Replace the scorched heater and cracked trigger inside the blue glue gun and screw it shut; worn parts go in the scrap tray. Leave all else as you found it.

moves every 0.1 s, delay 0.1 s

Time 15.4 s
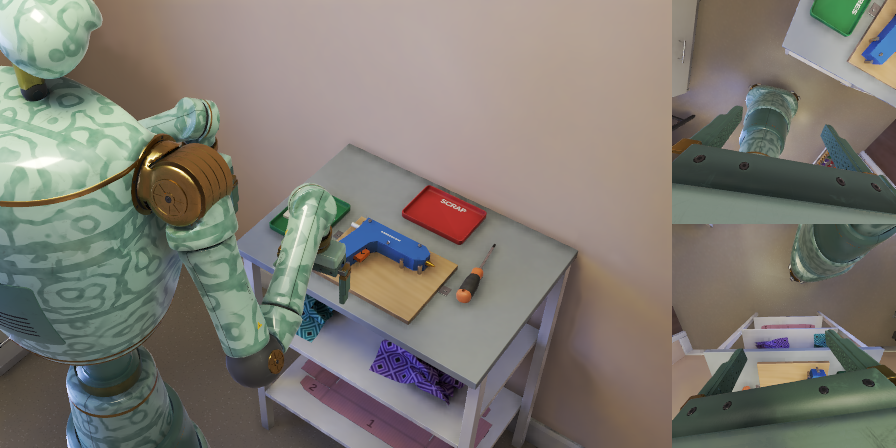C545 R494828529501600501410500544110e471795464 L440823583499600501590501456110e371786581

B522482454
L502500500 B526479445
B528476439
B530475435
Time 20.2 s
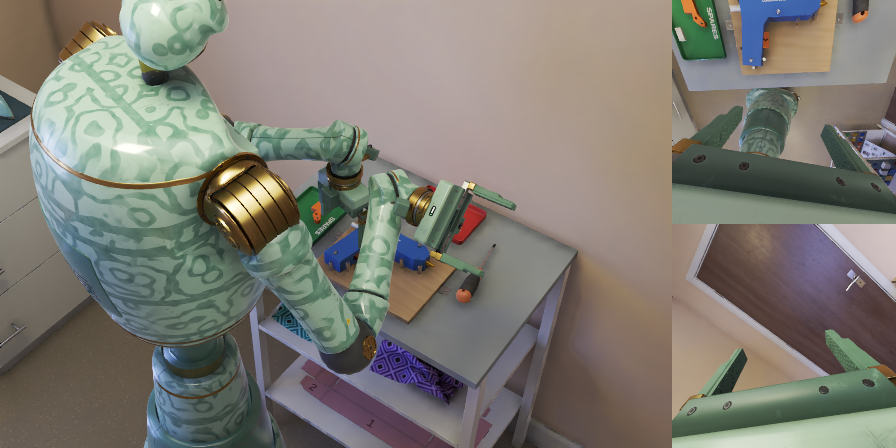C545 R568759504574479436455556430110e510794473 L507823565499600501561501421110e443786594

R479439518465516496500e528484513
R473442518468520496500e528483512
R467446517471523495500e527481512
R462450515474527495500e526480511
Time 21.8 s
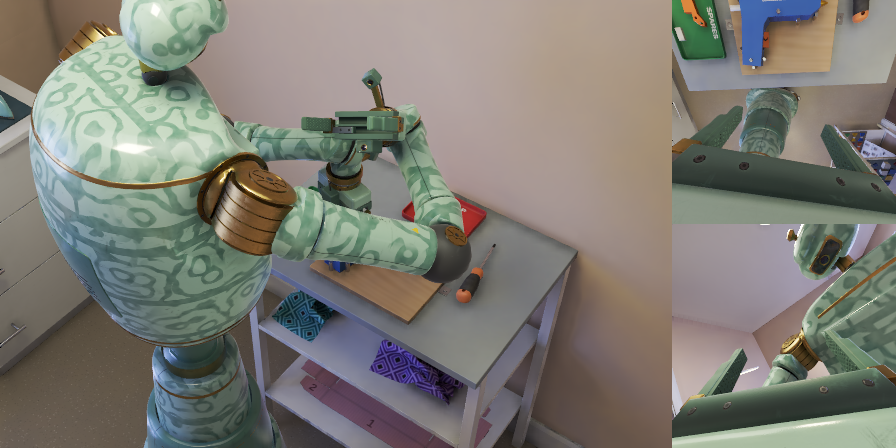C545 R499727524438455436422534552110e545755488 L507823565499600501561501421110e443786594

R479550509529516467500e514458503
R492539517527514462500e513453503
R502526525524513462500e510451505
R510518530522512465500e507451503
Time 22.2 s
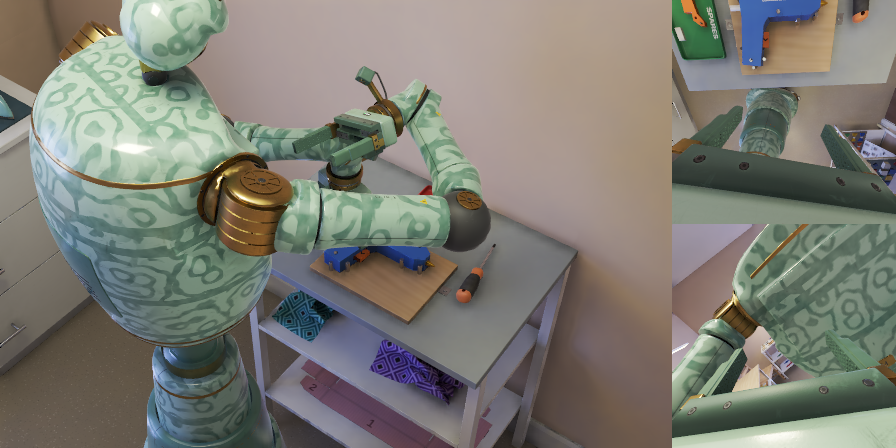C545 R494744530418516445454540580110e550737489 L507823565499600501561501421110e443786594

R516512532521512467500e504453500
R521507533521512469500e502456496
R525501532521511472500e499459497
R531499531521508473500e498464495
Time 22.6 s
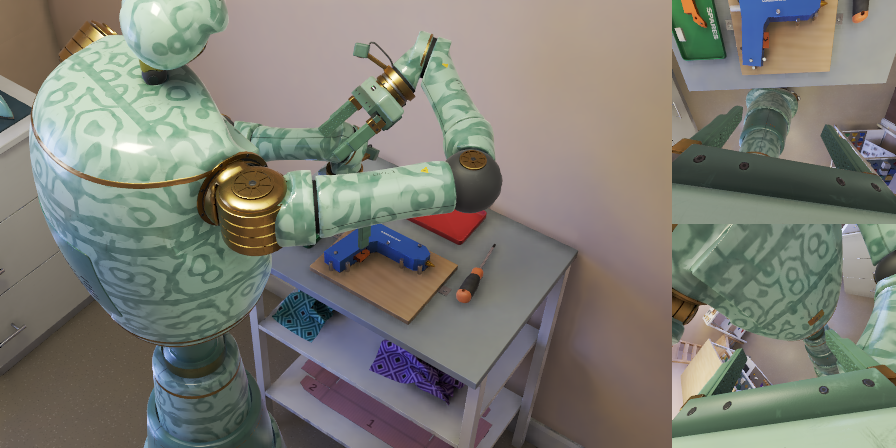C545 R503747544429564470485527595110e551718489 L507823565499600501561501421110e443786594

R539501528521504473500e497467493
R547505522520497473500e496470493
R550507514516492474500
R549505508512490476500
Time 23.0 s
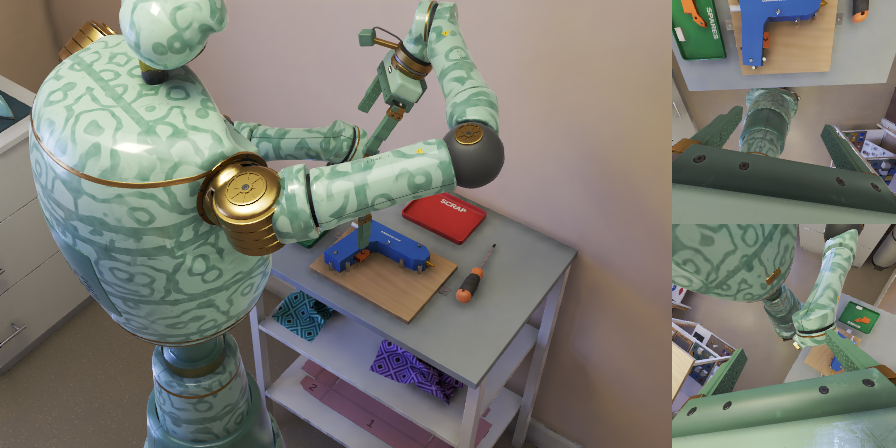C545 R521749553459591492489504599110e550706487 L506823565499600501561501421110e443786594

R545501506509490479500
R540499504506491481500
R534497502504492484500
R529496500503493486500
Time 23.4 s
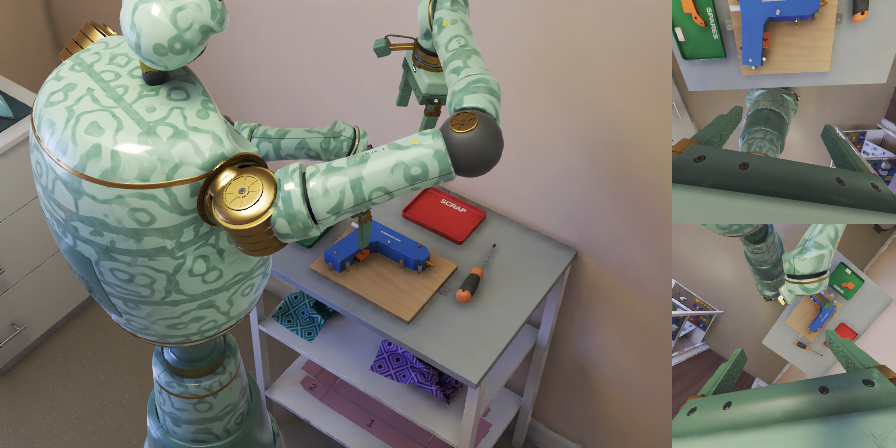C545 R539748556486599498476499597110e548700485 L507823565499600501561501421110e443786594

R523496499502494489500
R517496499501496492500
R511497500501498495500
R505498500500499497500
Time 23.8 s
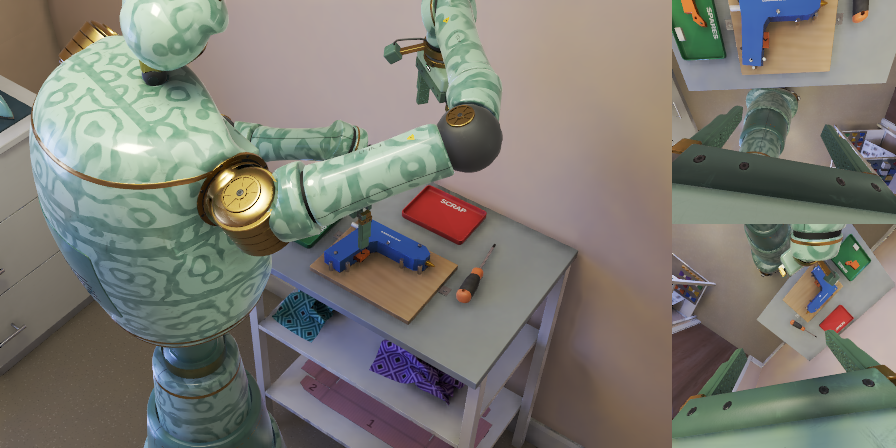C545 R547746555499600500470500595110e547697483 L507823565499600501561501421110e443786594

hold
hold
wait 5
R499500499
L500499500
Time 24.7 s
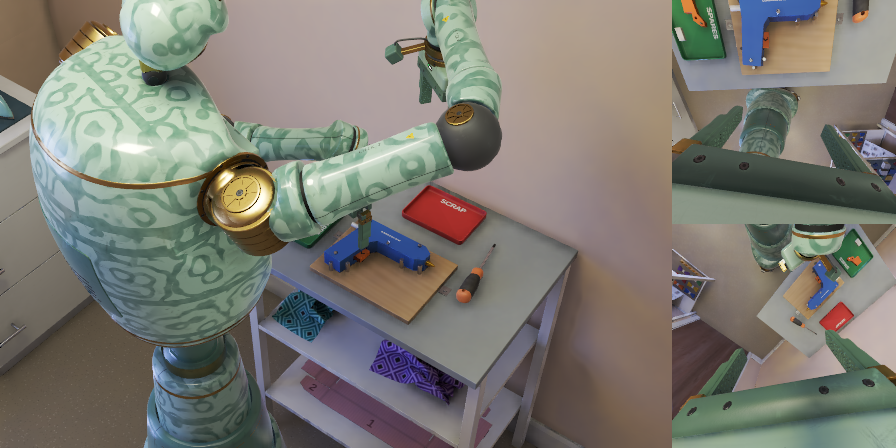C545 R547746555500600500470500595110e547697484 L507823565499600501561501421110e443786594

L502499499499498499500
L504498499497497497500
L505497499496496496500
L507496499496495495500e497500505
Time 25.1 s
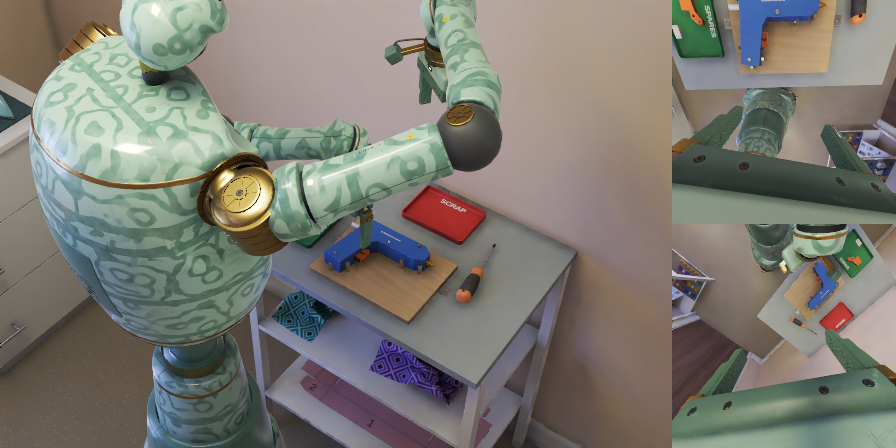C545 R547747555500600500470500595110e547697483 L508822565502600498563497423110e442787594

L509494499495493493500e497500506
L512492500494492492500e495501506
L515491501493492490500e494501505
L518488502492491488500e493502506
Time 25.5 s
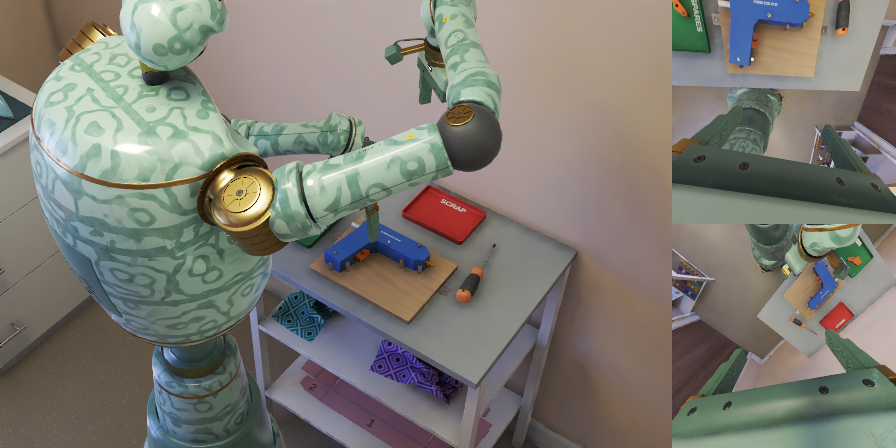C545 R547746555500600500470500595110e547697483 L512820564513599491570485430110e441787596

L521485504492490486500e492502506
L524481506492490484500e492502507
L528475510491490481500e492501508
L531468513492490478500e492501509
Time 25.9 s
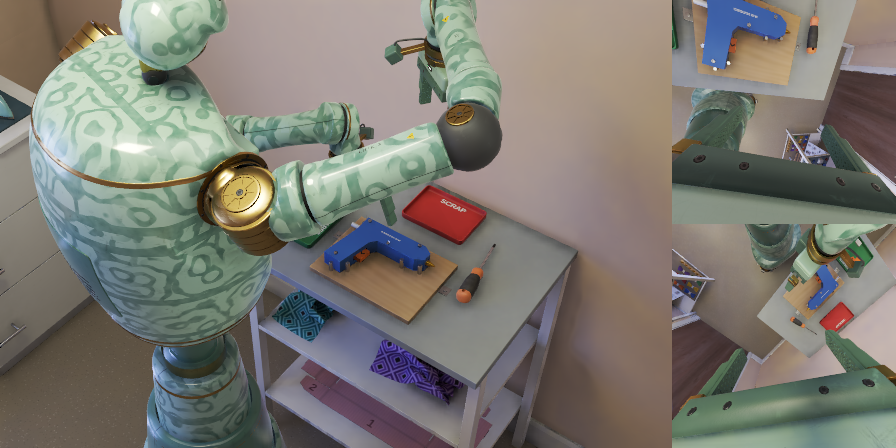C545 R547746555500600500470500595110e547697483 L522813566535592483573462444110e438787599

L535460518493491476500e494499511
L538448522495493472500e498495514
L541433526497495469500e502490517
L541418528499497466500e506485520
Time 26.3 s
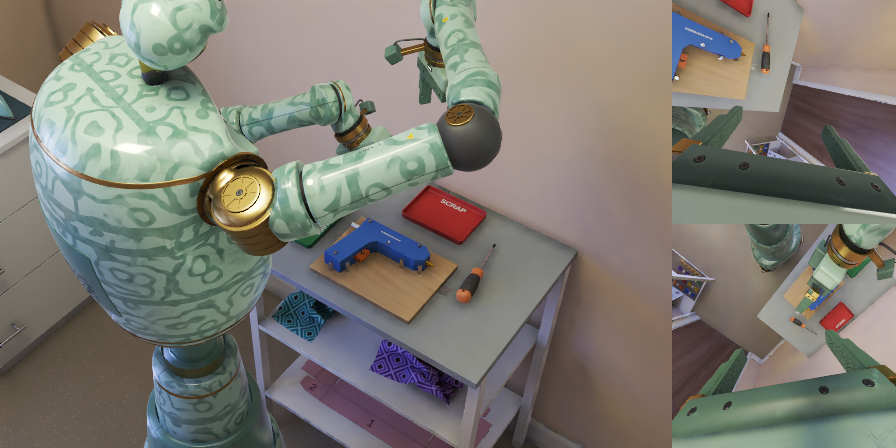C545 R547747555500600500470500595110e547697483 L537795574567572481560433457110e438785604

L538403529502498462500e509480522
L531390528506500459500e510477523
L522382527512501457500e511474523
L511380524523501456500e510472524
